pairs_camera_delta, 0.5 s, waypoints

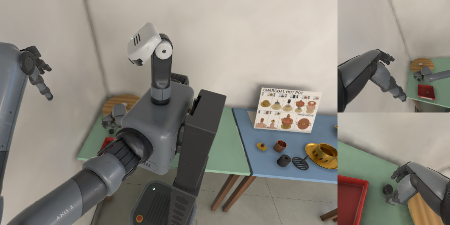R -393 104 1141, -5 73 68, -88 -35 32, 53, tips 17 12 124, 27 82 125, 6 81 125, -13 40 67. L -369 -92 509, 8 49 87, 46 76 -47, 96, tips 17 13 122, 29 -106 123, 6 -107 125, -18 -107 121. Base. Camera 1678, 5 -73 -68

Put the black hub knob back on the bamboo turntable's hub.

R: position x=-2 y=+21 z=+21 rotation rx=+0.0 ry=-0.1 rz=+0.1 grip=-15 thumb thumb_x=+0 thumb_y=+7 thumb_z=+0 index index_x=+0 index_y=-5 index_z=-1 middle middle_x=+0 middle_y=-6 middle_z=-1 ring ring_x=+0 ring_y=+0 ring_z=+0 | L: position x=+0 y=+0 z=+0 thumb thumb_x=+0 thumb_y=+0 thumb_z=+0 | base forward=+0 left=+0 turn_left=+0.0
